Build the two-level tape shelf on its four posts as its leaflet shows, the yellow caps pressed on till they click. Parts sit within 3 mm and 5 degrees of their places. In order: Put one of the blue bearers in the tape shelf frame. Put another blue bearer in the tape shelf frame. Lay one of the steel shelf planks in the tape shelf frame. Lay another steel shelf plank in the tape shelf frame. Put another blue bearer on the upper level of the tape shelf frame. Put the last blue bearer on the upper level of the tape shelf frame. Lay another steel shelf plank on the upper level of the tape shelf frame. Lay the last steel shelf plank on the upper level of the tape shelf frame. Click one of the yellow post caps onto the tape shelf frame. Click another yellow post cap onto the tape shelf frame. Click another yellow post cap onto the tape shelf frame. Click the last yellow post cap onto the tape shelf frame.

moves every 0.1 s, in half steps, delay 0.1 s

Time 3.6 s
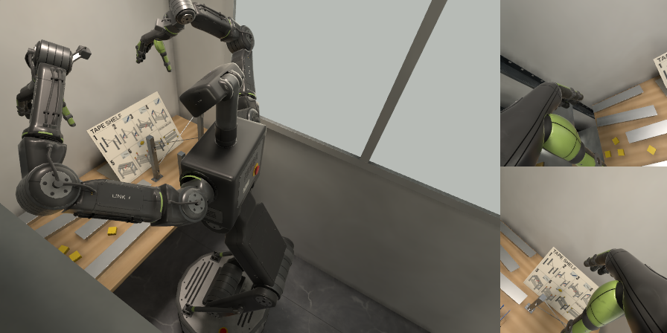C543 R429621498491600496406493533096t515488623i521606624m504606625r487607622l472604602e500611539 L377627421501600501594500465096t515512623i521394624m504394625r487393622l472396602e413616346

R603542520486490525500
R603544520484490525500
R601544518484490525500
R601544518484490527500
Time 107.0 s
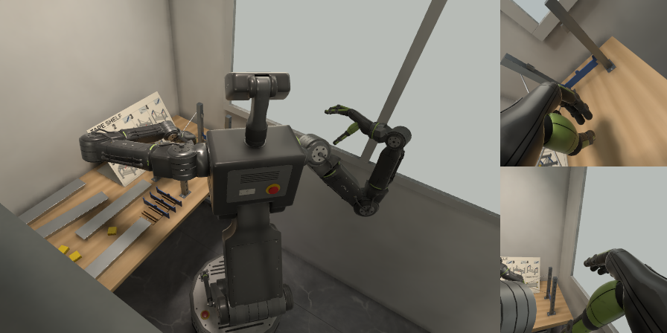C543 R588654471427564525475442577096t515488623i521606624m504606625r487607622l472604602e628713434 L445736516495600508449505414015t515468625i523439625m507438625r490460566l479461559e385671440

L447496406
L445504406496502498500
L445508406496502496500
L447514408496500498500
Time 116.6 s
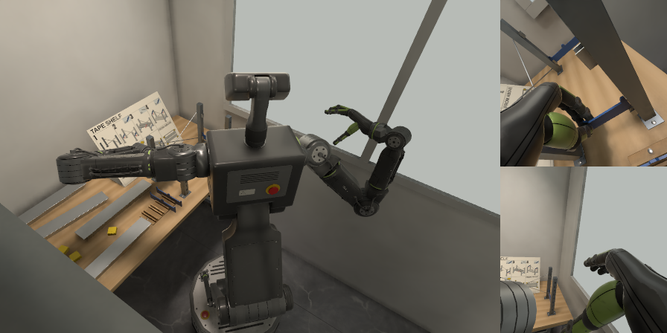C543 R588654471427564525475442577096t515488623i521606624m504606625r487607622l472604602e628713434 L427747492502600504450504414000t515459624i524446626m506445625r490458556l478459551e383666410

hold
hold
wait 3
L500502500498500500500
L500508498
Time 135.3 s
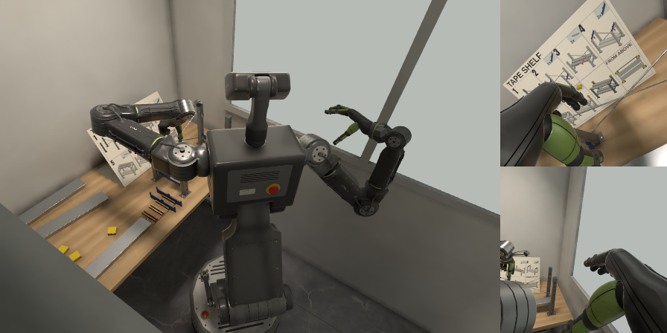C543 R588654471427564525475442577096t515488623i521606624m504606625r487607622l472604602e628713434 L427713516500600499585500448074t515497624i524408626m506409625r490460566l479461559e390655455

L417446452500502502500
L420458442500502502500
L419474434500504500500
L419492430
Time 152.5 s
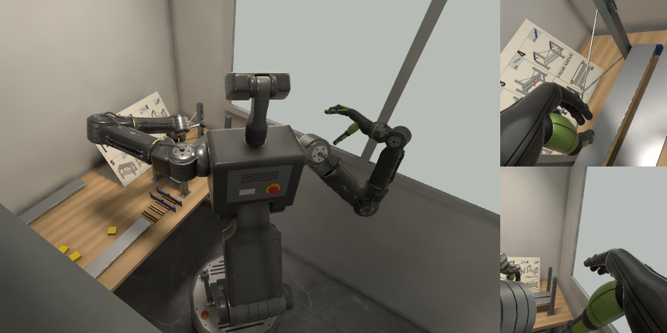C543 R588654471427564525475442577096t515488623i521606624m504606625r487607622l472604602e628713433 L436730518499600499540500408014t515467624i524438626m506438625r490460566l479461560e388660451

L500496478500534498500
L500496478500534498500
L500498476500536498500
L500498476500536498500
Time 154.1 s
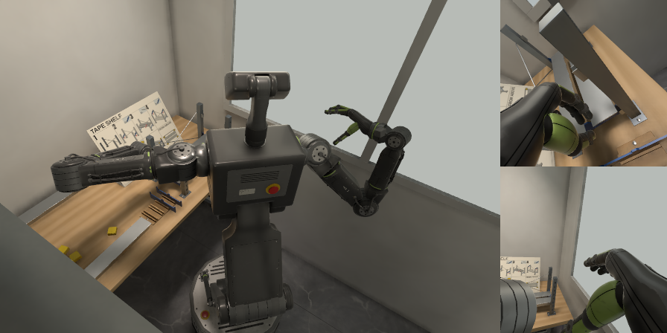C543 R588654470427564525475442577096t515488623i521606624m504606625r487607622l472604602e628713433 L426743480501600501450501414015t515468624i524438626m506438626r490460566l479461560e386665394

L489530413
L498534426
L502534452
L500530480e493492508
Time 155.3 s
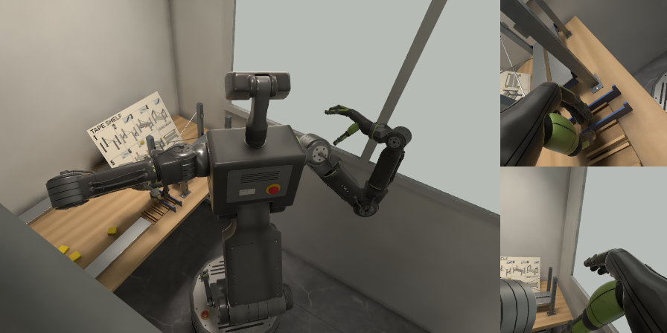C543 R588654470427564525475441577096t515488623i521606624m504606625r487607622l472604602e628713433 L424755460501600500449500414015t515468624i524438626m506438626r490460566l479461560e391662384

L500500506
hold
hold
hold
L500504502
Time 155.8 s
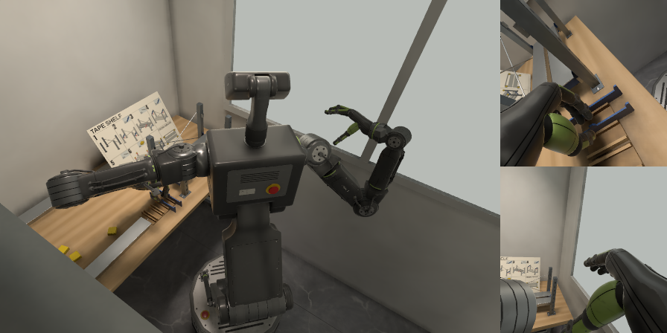C543 R588654470427564525475441577096t515488623i521606624m504606625r487607622l472604602e628713433 L424755461501600500449500414015t515468624i524438626m506438626r490460566l479461560e390662385

L500508502
L500510502502502502500
Re502500500 L500510502e493496514
L500510500e495494514
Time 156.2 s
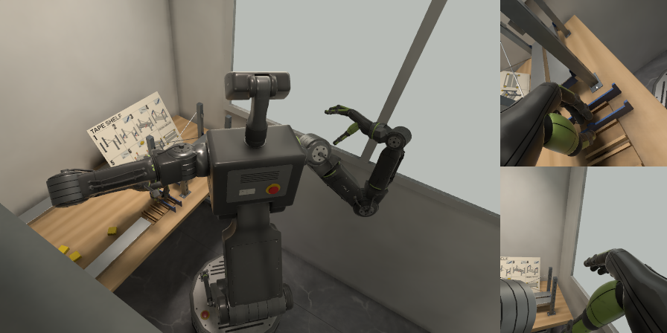C543 R588654470427564525475442577096t515488623i521606624m504606625r487607622l472604602e628713433 L424757461500600501448501414015t515468624i524438626m506438626r490460566l479461560e390662386

L500510502e495500512
L498510502
L500510502
L500512502
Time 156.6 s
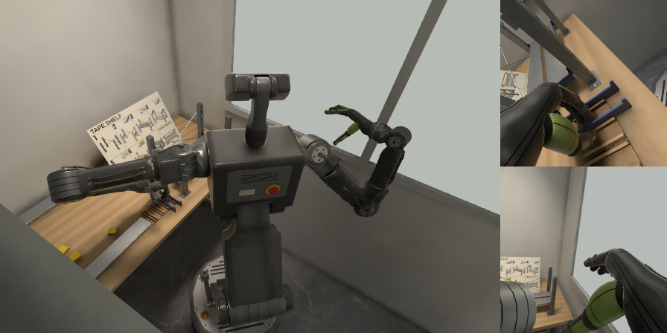C543 R588654470427564525475441577096t515488623i521606624m504606625r487607622l472604602e628713433 L423759461500600501448501414015t515468624i524438626m506438626r490460566l479461560e389662388

L500510502
L500510502e495502512
L500510502e495500514
Le495500508
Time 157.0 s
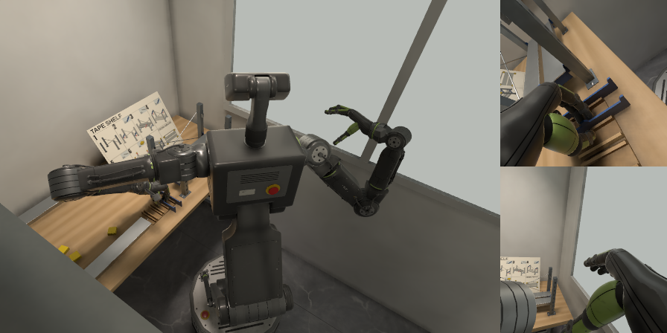C543 R588654470427564525475441577096t515488623i521606624m504606625r487607622l472604602e628713433 L424762461500600501448501414015t515468624i524438626m506438626r490460566l479461560e388662391

hold
hold
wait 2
Lt500495500i500507500m500506500
hold
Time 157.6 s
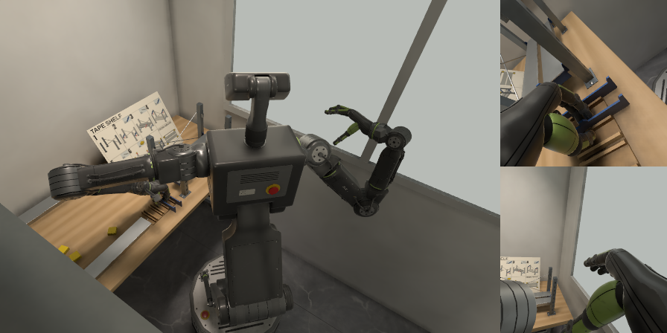C543 R588654470427564525475441577096t515488623i521606624m504606625r487607622l472604602e628713433 L424762461500600501448501414015t515468624i524438626m506438626r490460566l479461560e387662392

Lt500495500i500507499m500506499
Lt500495500i500503499m500506500
Lt500496500m500505500
Lt500496500m500501500
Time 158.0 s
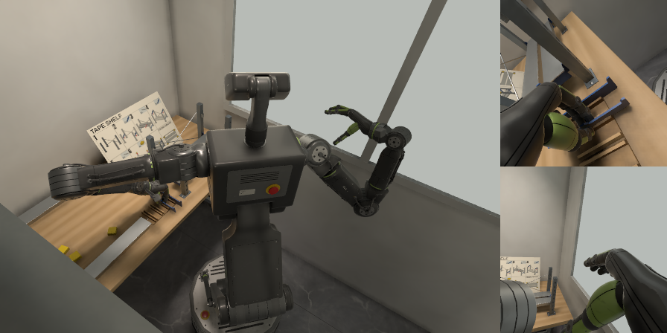C543 R588654470427564525475442577096t515488623i521606624m504606625r487607622l472604602e628713433 L424762461500600501448501414002t515462625i524445626m506445626r490460566l479461560e387662392

L500498500t500498499i500502499m500502498
L500488500t501493497i499504498m499505497r500500499l500500499
L500474502t501488495i498507497m499508496r500500497l501500497
L498460504t502486495i498507498m499508497
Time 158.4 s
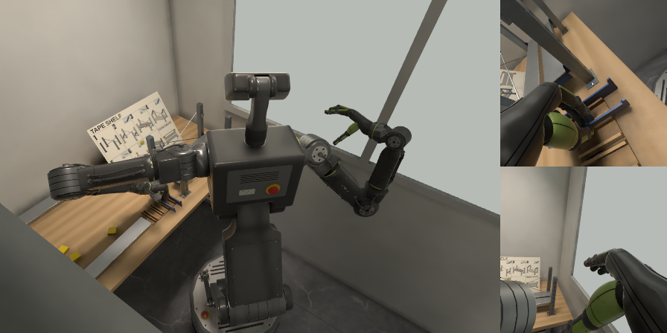C543 R588654470427564525475442577096t515488623i521606624m504606625r487607622l472604602e628713433 L424761461500600501448501414000t515461624i524446625m506446625r490460566l479461559e388662391

L500452502r500500497
L500458502m500507497r500500497l501500497
L500474502
L502488502t501488495r500500497
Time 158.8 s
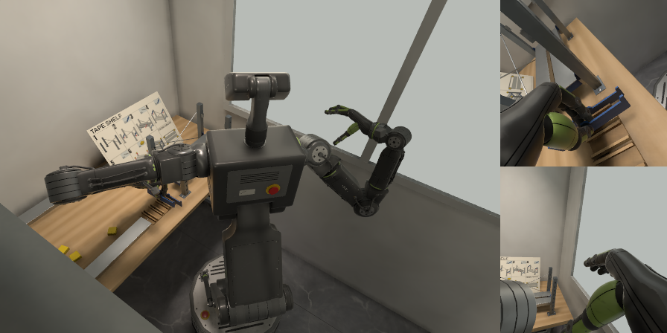C543 R588654470427564525475441577096t515488623i521606624m504606625r487607622l472604602e628713433 L423751461500600501448501414000t515460624i523446625m507447625r490460561l479461555e391658384

Lr500500497l500500498
hold
hold
L496488506r500499498l500499498
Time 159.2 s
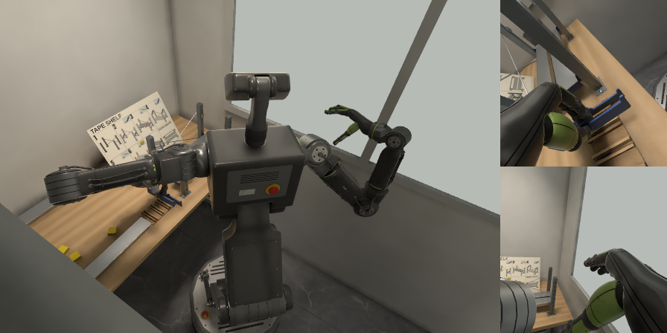C543 R588654470427564525475442577096t515488623i521606624m504606625r487607622l472604602e628713433 L424751461500600501448501414000t515460624i523446625m507447625r490460559l479461553e391658384

L493476514500502500500
L488458525500508500500
L485440539500514498500r499499499l500499499
L488426547500520496500
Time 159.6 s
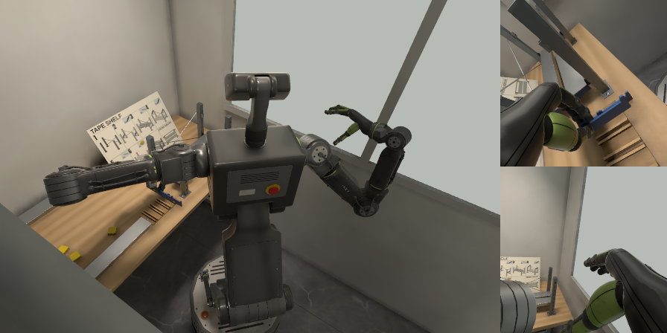C543 R588654470427564525475441577096t515488623i521606624m504606625r487607622l472604602e628713433 L422744464500600501445501417000t515460624i523446625m507447625r490459557l479460551e391657383

L498416552500524496500
L508410549502526496500r500498499l500499500
L517410543502528496500
L523410540500530494500
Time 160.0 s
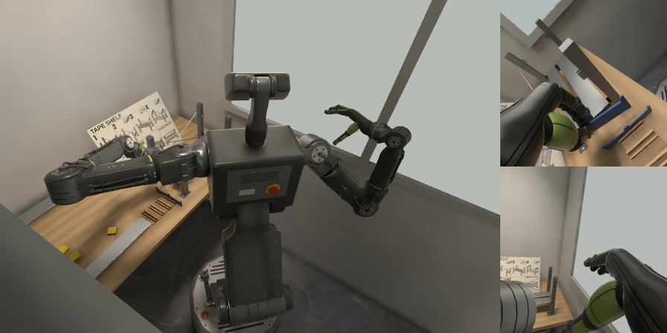C543 R588654470427564525475442577096t515488623i521606624m504606625r487607622l472604602e628713433 L422725475504600503430504429000t515460624i523446625m507447625r490458556l478459551e389659387

L523412542500528494500
L514418555502520496500
L505434565500512498500
L502468556
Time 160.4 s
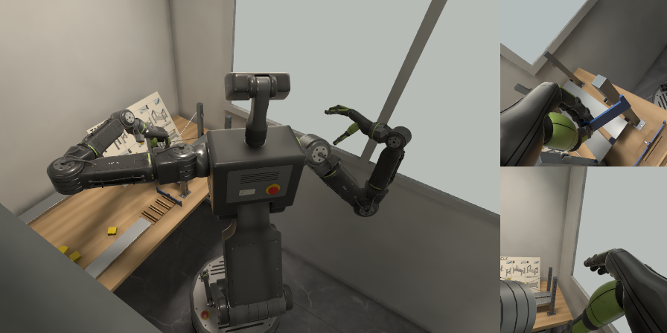C543 R588654470427564525475441577096t515488623i521606624m504606625r487607622l472604602e628713433 L427706485507600503418508443000t515460624i523446625m507447625r490457556l478458551e385661398

L499504542
L498522522
L500524506
L500514498
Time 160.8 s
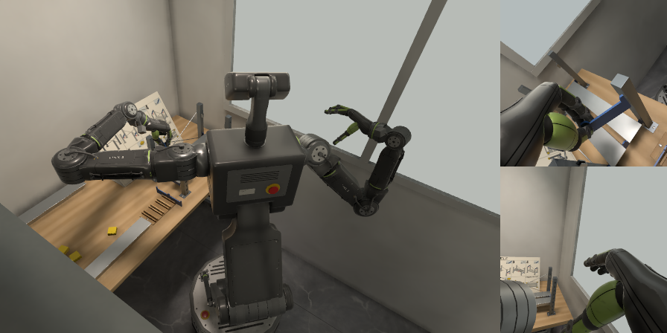C543 R588654471427564525475442577096t515488623i521606624m504606625r487607622l472604602e628713433 L426707493508600502418507444000t515460624i523446625m507447625r490457556l478458551e383662408

L500504498502500500500
hold
hold
L500498502500498500500
L500498502500494500500
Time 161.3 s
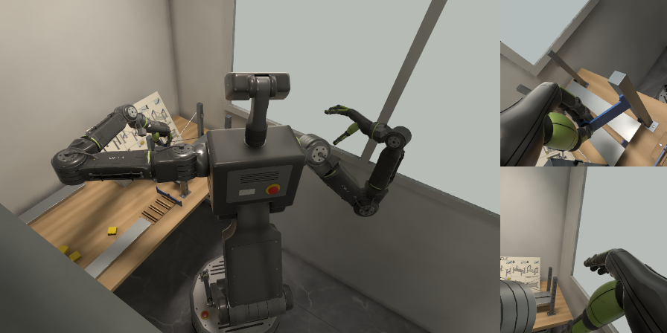C543 R588654471427564525475442577096t515488623i521606624m504606625r487607622l472604602e628713433 L427709492508600503418508444000t515460624i523446625m507447625r490457556l478458551e383662408

L500500500500488500500
L502500500500482500500
L502500500502478498500t500488496m499507496
L502502498502478498500
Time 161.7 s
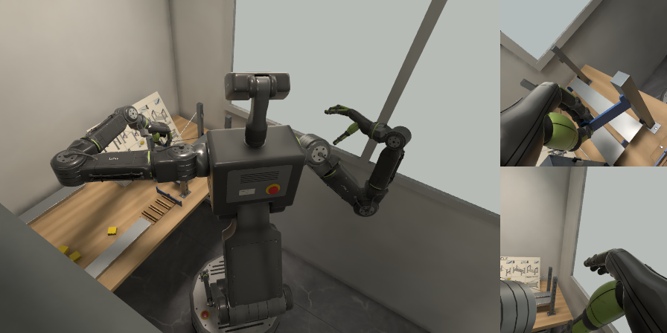C543 R588654471427564525475442577096t515488623i521606624m504606625r487607622l472604602e628713433 L427709492507600504423508437000t515460624i523446625m507447625r490457556l478458551e383662406

L502502498502478498500
L502500500502476498500
L500500500502478500500
L502500500500482500500
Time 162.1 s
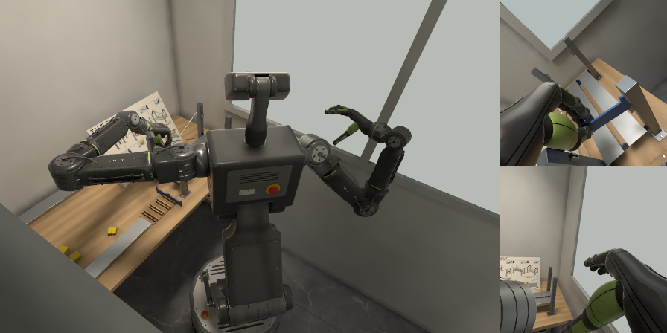C543 R588654471427564525475442577096t515488623i521606624m504606625r487607622l472604602e628713433 L427709492508599507437510423000t515460624i523446625m506447625r490457556l478458551e385661400

L500500502500486500500
L500500502500492500500
L500500502500496500500
hold
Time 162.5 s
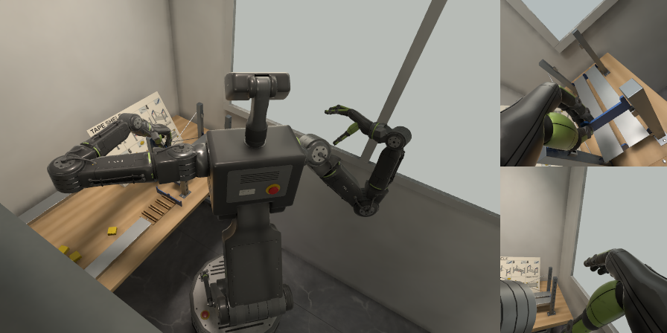C543 R588654470427564525475442577096t515488623i521606624m504606625r487607622l472604602e628713433 L427710492507599508444510418000t515460624i523447625m506447625r490457556l478458551e385661399

hold
hold
L500504500
L500508500498498498500
L500510500496498498500
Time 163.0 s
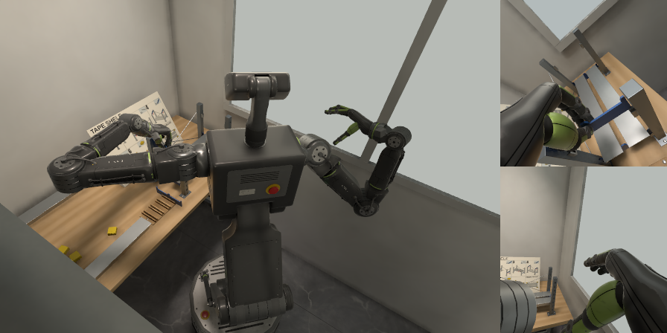C543 R588654471427564525475442577096t515488623i521606624m504606625r487607622l472604602e628713433 L427710492507599508445510417000t515460624i523446625m506447625r490457556l478458551e385661399

L500510500
L500510502
L500510502
L500510502
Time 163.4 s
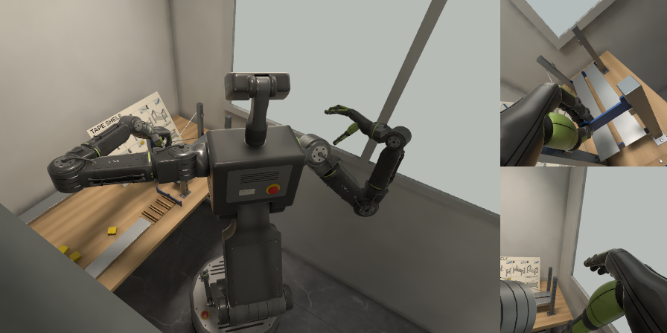C543 R588654471427564525475442577096t515488623i521606624m504606625r487607622l472604602e628713433 L427713492508599506446510417000t515460624i523446625m506447625r490457556l478458551e385661399

L500510500
L500510500
L500510502
L500510502
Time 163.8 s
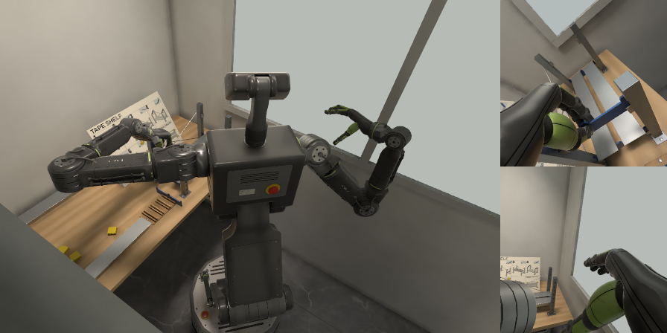C543 R588654471427564525475442577096t515488623i521606624m504606625r487607622l472604602e628713433 L427716492508599506446510417000t515460624i523446625m506447625r490457556l478458551e385661400

L500508502
hold
hold
hold
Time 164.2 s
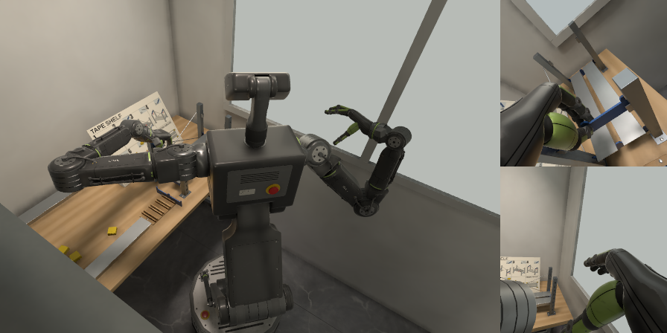C543 R588654470427564525475442577096t515488623i521606624m504606625r487607622l472604602e628713433 L427717492508599506446510417000t515460624i523447625m506447625r490457556l478458551e385661400

L500502500t500493498i500503499m500503499
L500500500500500500500t500499500i500501500m500501500
Lt500502500i500498500m500498500
Lt500504500i500496500m500496500
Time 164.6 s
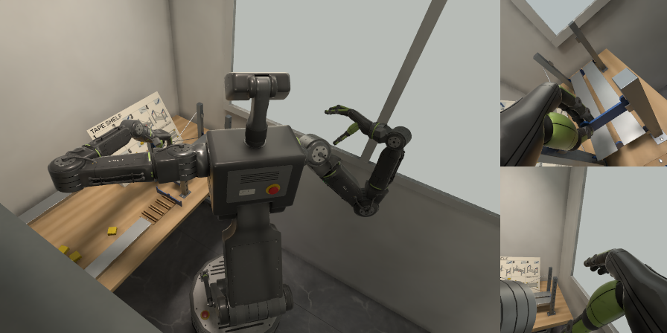C543 R588654470427564525475442577096t515488623i521606624m504606625r487607622l472604602e628713433 L427717492508599507446510417000t515461624i524446625m507447625r490457556l478458551e385661400

Lt500507500i500492500m500491500r500501502l500501501
Lt500507500i500492500m500492500r500500504l501502503
L500498502t500504500i500495500r500501503l501503504
Lr500502506l501501505
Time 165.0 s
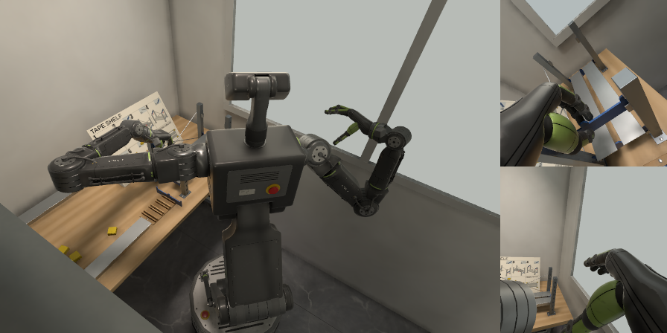C543 R588654471427564525475442577096t515488623i521606624m504606625r487607622l472604602e628713433 L427717492508599506446510417013t515467624i524439625m507439625r490458558l478459552e385661400

L500496502i500501500m500501500r500501504
L500488502i500501500m500501500r500500504l500501503
L500476500r500500502l500500502
L496464498r500500502l500500502e501504490
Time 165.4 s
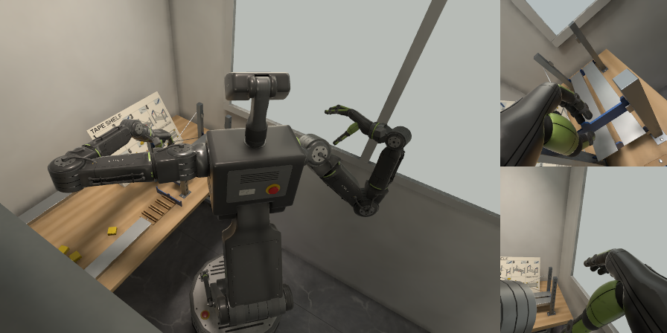C543 R588654471427564525475442577096t515488623i521606624m504606625r487607622l472604602e628713433 L427715492508599507446510417015t515469624i523438625m507438625r490459564l479461558e385661399

L491456491e503504482
L472466468r500500502e513498455
L456486445r500501501e525496432
L453524438498498502500e529498430
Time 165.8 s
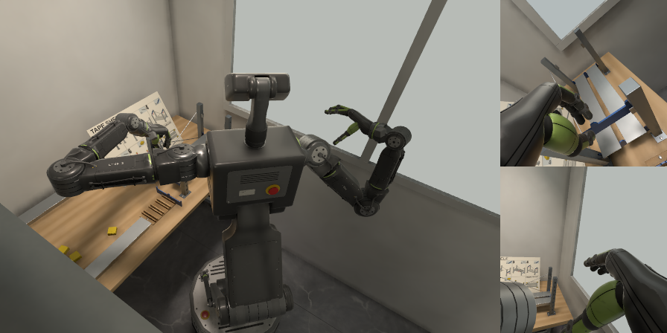C543 R588654471427564525475442577096t515488623i521606624m504606625r487607622l472604602e628713434 L424708488508599507445510417015t515469624i523438625m507438625r490459565l478461559e386661394

L458556445496498504500
L475578458494498506500
L492592471494496506500
L515592483496498506500
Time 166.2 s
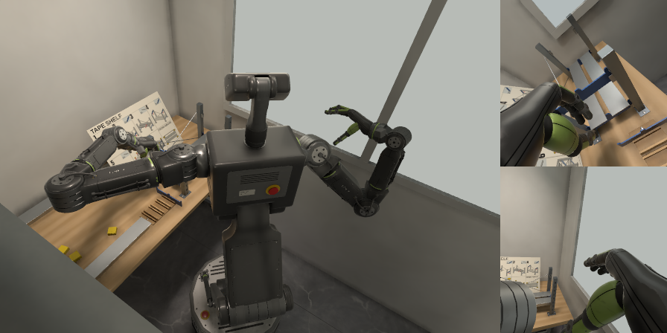C543 R588654470427564525475441577096t515488623i521606624m504606625r487607622l472604602e628713433 L415718476505600504447507416015t515469624i523438625m507438625r490460566l478461559e392660382

L531590486496498506500
L545588487496498506500
L553582486498498504500
L549570488
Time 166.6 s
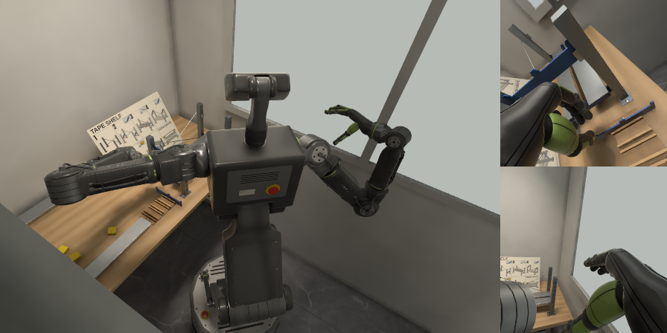C543 R588654470427564525475442577096t515488623i521606624m504606625r487607622l472604602e628713433 L422741472501600500448501414015t515469624i523438625m507438625r490460566l478461559e388659390

L537560491
L520544496
L506530498
L498514500
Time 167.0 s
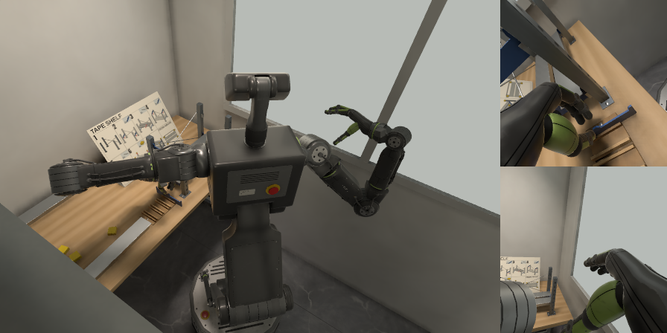C543 R588654470427564525475442577096t515488623i521606624m504606625r487607622l472604602e628713434 L429753470501600500449501414015t515469624i523438625m507438625r490460566l478461559e386662395

hold
hold
hold
L500500504
L500504504
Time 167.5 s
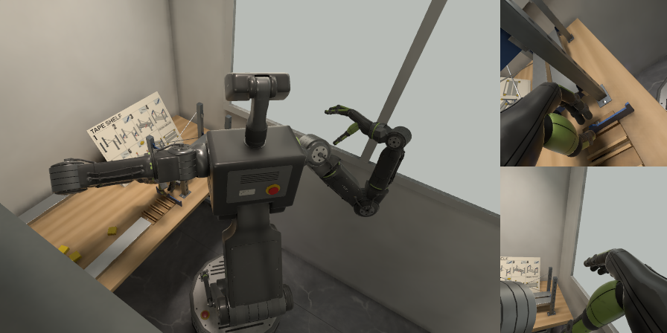C543 R588654470427564525475442577096t515488623i521606624m504606625r487607622l472604602e628713433 L429755470500600500449501414015t515469624i523438625m507438625r490460566l478461559e385663397

L500508502
L500510502
L500512502
L500512502
